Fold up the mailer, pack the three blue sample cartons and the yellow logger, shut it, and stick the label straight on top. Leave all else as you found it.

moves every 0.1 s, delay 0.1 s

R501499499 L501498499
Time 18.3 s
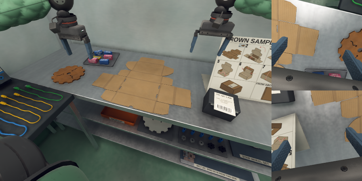C543 R583562378500600500405500532110e668523287 L435564374500600500405500532110e328535314

R501497499 L501497498
R500493498e498497504 L500493498e502492503
R500487498e498491504 L500487499e502487503
R500482498e498485504 L501481499e502480503
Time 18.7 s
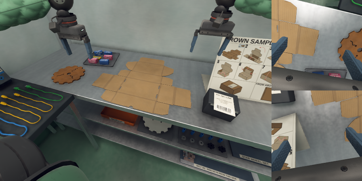C543 R583562378500600500405500532110e668524286 L435564374500600500405500532110e328536313

R501478499e498483504 L501478498e503477504
R501473499e497479504 L501473498e503474504
R501473499e497479504 L500473499e503475504
R500476498e497481504 L500475499e503477504
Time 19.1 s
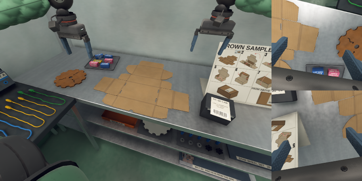C543 R583561378500600500405500532110e668524286 L435563374500600500405500532110e328536314

R500479499e498483505 L500479499e502478504
R500479499e498482505 L501479499e502477503
R501477499e498481504 L501477499e502475503
R501478498e498482504 L501478498e502477503
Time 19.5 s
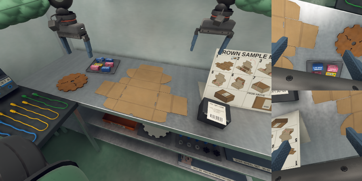C543 R583561378500600500405500532110e668524286 L435563374500600500405500532110e328536314

R501478498e498482504 L500478498e502477503
R501478498e498482504 L500478498e502477504
R501477499e498481505 L501476499e503475504
R500476499e497479505 L501475499e503474504
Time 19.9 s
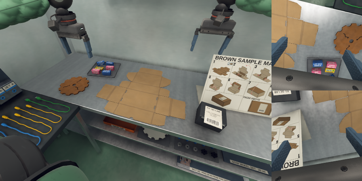C543 R583560378500600500405500532110e668524286 L435563374500600500405500532110e328536313

R500479498e497481505 L501478498e502476503
R500478498e498481504 L500478498e502477503
R501476499e498480504 L500476498e503475504
R501476499e497480505 L501475499e503474504
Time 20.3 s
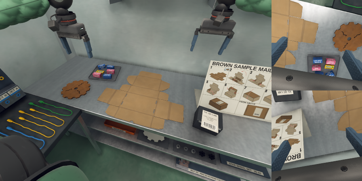C543 R583561378500600500405500532110e668524286 L435563374500600500405500532110e328536313

R501478498e498482505 L501477499e503476504
R501478498e498481505 L501477498e503476504
R501476499e498479505 L501476498e502474503
R500478499e497479505 L501477498e502473503
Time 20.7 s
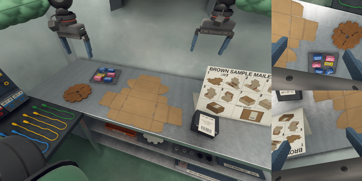C543 R583561378500600500405500532110e668524286 L435563373500600500405500532110e328536313

R500482498e498482505 L500482498e502476503
R501488498e498489505 L500488499e502483503
R501494498 L501494499
hold
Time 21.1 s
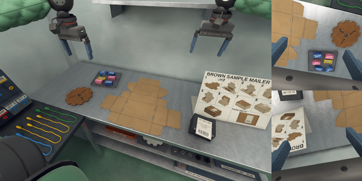C543 R583563378500600500405500532110e669524286 L435565374500600500405500532110e327536313

hold
hold
hold
hold
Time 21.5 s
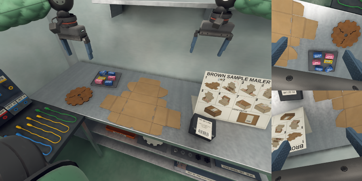C543 R583562378500600500405500532110e669524286 L435565374500600500405500532110e327535313

B498507504
R501498499 B494518512
B491530520
B489536524
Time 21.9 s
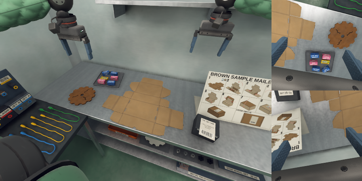C543 R582563378499600500405499532110e668523285 L434564373499600500405499532110e327535314

B489537524
B490531520
B494518512
hold
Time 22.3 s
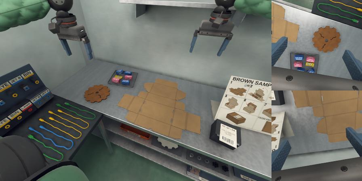C543 R583562378501600500405501532110e673523285 L436565373501600500405501532110e332536313

hold
hold
hold
hold
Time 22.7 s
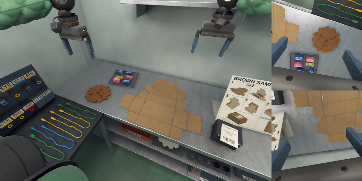C543 R583563378499600500405499532110e667524285 L436564374499600500405499532110e326534314

hold
hold
hold
hold
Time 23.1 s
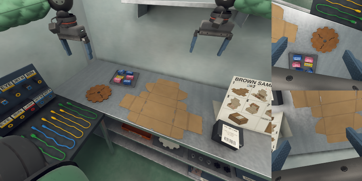C543 R583562378501600500405501532110e669523286 L435565374500600500405500532110e328535313

hold
hold
R497498498
R494500498500502502500
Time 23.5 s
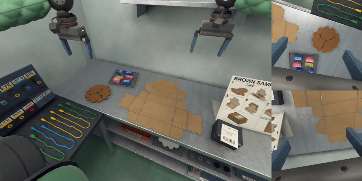C543 R582562378500600500405500532110e668524286 L435564374500600500405500532110e327535313

R492502497499504505500e498503504
R490504496499505507500e499504503
R486504495499507509500e499504503
R481505494498509511500e499506504
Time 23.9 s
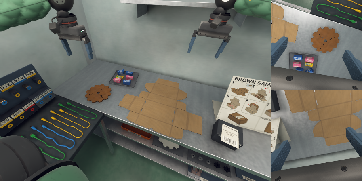C543 R579564377493600499407494537110e669524286 L435564374500600500405500532110e328535313

R477504493496511513500e499506504
R472504493495513516500e500507503
R469503492493516518500e501508502
R467501492492518519500e501509502
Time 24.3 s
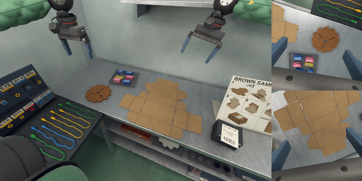C543 R568566375473596496418480553110e669525285 L435565374500600500405500532110e327535313

R465498491489520521500e501510502
R464495492487522522500e502510501
R464491494483525524500e502510501
R465487496480527524500e502511501
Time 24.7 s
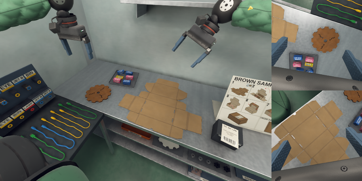C543 R553566372445583493446471579110e671528284 L435564374500600500405500532110e328535313

R466484498477528525500e503512500
R469481502474529526500e503513500
R474479507470530527500e503514500
R479479511466531527500e503512499
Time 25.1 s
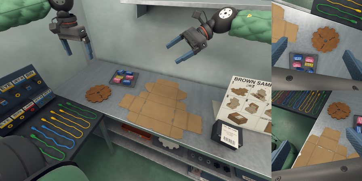C543 R540559373417556497491492599110e673531283 L435565374500600500405500532110e328535313

R485479516463532527500e503513499
R492481521460532528500e503515499
R499485526457532529500e503515499
R507491530455531529500e503515499
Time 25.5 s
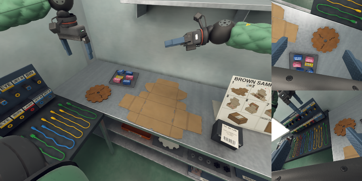C543 R534552381404525516526548584110e675534281 L435564374500600500405500532110e328535313

R513498533452531530500e503514499
R520508533452531530500
R526518532451531530500
R531527529451531530500
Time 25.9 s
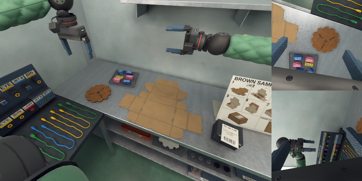C543 R540553395413507548519596519110e676538279 L435564374500600500405500532110e328535313

R533536524452531529500
R535545517453531528500
R537553510453531527500e502509498
R537558502455532526500e502508498
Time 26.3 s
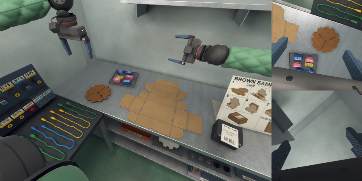C543 R553570404436519574472584453110e679543276 L435564374500600500405500532110e327535313

R534560493457532524500e501508499
R532563484458532522500e501507499
R530562476460531519500e501507499
R528559468461531517500e500505500
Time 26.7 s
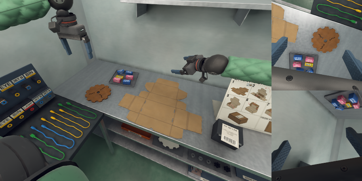C543 R567595401459550577425530441110e680547273 L435564374500600500405500532110e327535313

R524555462464530514500e501505499
R521552457465529511500e500506501
R518545456468527509500e499506501
R516538454470526507500
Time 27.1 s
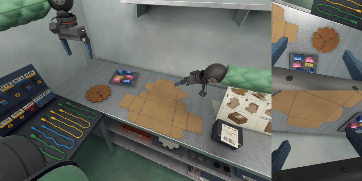C543 R577619386476579557404490473110e682551271 L435565374500600500405500532110e327536313

R513535453473523505500
R510524456476520503500
R509522458477519501500
R508517462480516500500
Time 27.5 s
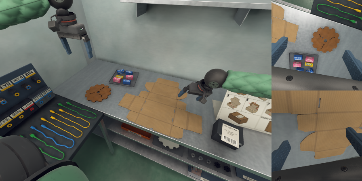C543 R582631367485594530402481511110e683551269 L435563374500600500405500532110e328535313

R506513467483513500500
R505510471486511500500
R504507476489509499500
R503504481492507499500
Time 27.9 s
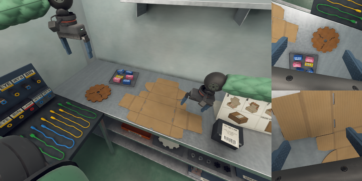C543 R584637354489599510407486533110e683552268 L435563374500600500405500532110e327535313

R502502488494504499500
R501500494
hold
hold
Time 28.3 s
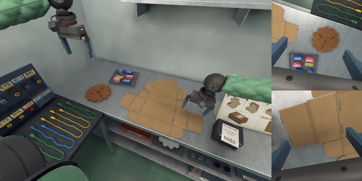C543 R585638350491599504408490539110e683553268 L435563374500600500405500532110e327535313

hold
hold
hold
R501498498
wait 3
R501499501 L507504502
R501499504500500500489 L515511506500500500489
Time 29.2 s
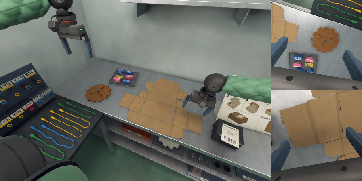C543 R585637350491599504408490539110e683552268 L435563374500600500405500532110e327535313

R503499509 L527520512500501499500
R504499512500500501483 L535527517500501498483
R505499514 L540531520500501498500
R504499515500500500492 L541532520500501498492e532476536
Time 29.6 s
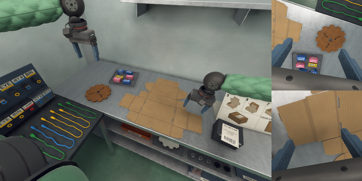C543 R586637354490599504408490539091e683553270 L444571379501600499406501533092e333529321

R504498515 L541532519
R504497514501500500493 L541532519500501498493
R504498514 L541532519
R504498515501501500492 L542532520500501498492e542489540
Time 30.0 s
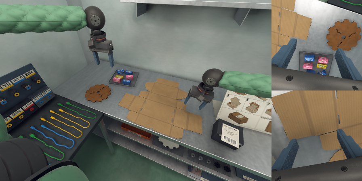C543 R587637360490599504408490539076e681553272 L460585387503600498406503534077e345521334

R504499514 L541531519500501498500e543491538
R504499514500500500492 L541532520500501498492e544496538
R504499514 L541532520500501498500e544501537
R504498515500500500493 L542533520500501498493e547504537
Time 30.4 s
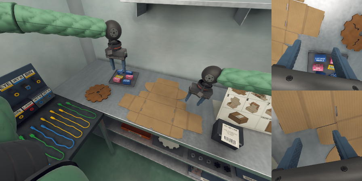C543 R588637366490599504409489539060e679553275 L477599396505600497407505535061e360518348

R504498514 L541532520500501498500e548506535
R504498514500500500492 L541532520500502498492e548511534
R503499514 L539532519e546513531
R503500514501500500494 L538534518501501498494e546516529
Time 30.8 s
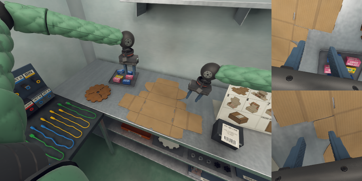C543 R590637373490599504409490539045e677553278 L493613405507600496407508537046e377519361

R503504511 L533535516e542517525
R503509508 L526536513500500498500e535521521
R501514505 L518537508e530523518
R500518503 L511540505e524525515
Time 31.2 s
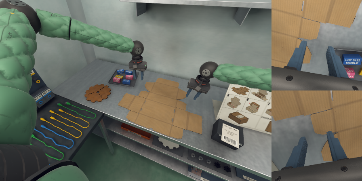C543 R591639378490599504409489539039e675554281 L507628412509600496408509538040e392525370

R500521501e494511510 L505542502e518525512
R500522500 L501541500e515525510
R499518499 L499533499e512522508
R499512499 L500521499e510515506
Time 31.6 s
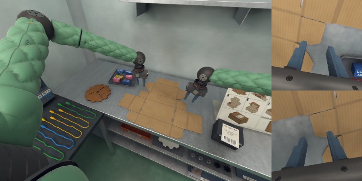C543 R591648379490599504409489539039e674557282 L510646413509599496408510538040e398533375

R500505499 L500509499
hold
L499499499500501500500
hold
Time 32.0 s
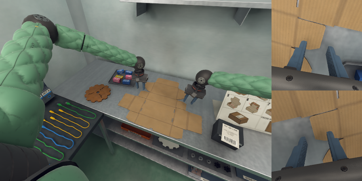C543 R591652379490599504409489539039e674559283 L510652413509599496408510538040e400536375

hold
L500498499
hold
L500497498
R499498499 L499496498
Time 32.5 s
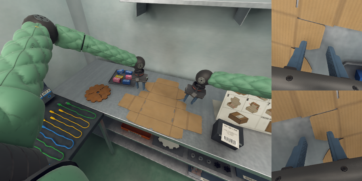C543 R591652379490599504409489539039e674559283 L510652413509599496408510539040e400537375

hold
hold
hold
R499510499 L500512498e505517504
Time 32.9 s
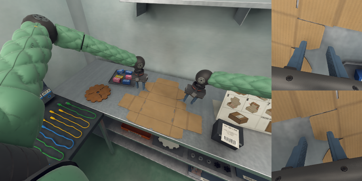C543 R591652379490599504409489539039e674559283 L510651413509599496408510539040e399536375

R498522499 L501524497e503534505
R498530499499499500500 L500532498500499500500
R498527500 L500528500
R498519500 L501519499
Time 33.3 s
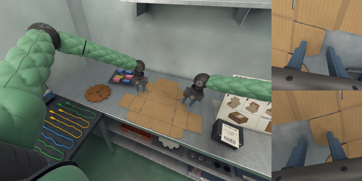C543 R590659379490599504408489539039e672563285 L510659413509599496408510538040e399545376

R498510499 L502510497
R495502500 L504502496
R493500501 L507500495
R492499503 L508500496500500499500
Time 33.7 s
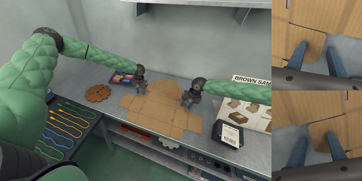C543 R589665379490599503408490538040e671566286 L511665412509600496408510538040e401548377

R494499503 L507499497
R496495501 L504495498
R497490500e497497505 L503490498e506498502
R496485500 L503486497
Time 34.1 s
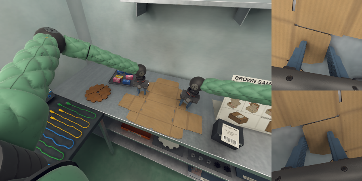C543 R587665380491600503408490538040e670566288 L513665412509600496408510538041e402548378

R495484500 L504484496
R496486500501500501500 L504486497
R497490500502500503500 L502490498499500497500
R502500498502500504500 L497500500498500496500
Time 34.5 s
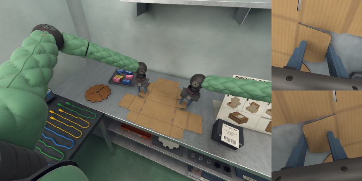C543 R587660380491600503408490538040e670563288 L513660411509600497408510538041e402545377

R507510496502500505500 L492510502498500495500
R507514496502500504500 L493514502498500496500
R503512498501500503500 L498511500499500497500
R497505501 L504504498
